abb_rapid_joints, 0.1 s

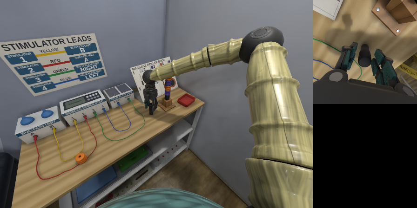R joints 118 26 51 101 -67 -62 -80, 749 -66 72, 0 0 -100, -64 -77 0, 50. Torso joints 537. Head -9 40. Camera 135 -13 615, 76 -11 -65, -15 -99 0
MoveAbsJ [118.5,25.9,51.0,100.7,-67.0,-62.3,-80.0], vmax, fine, tool0;
g_MoveTo 49.5;
Set_torso [537.1];
Set_head [-8.6,40.2];

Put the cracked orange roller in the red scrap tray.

MoveAbsJ [120.5,26.1,51.6,100.6,-65.2,-63.9,-80.7], vmax, fine, tool0;
Set_head [-8.6,40.1];
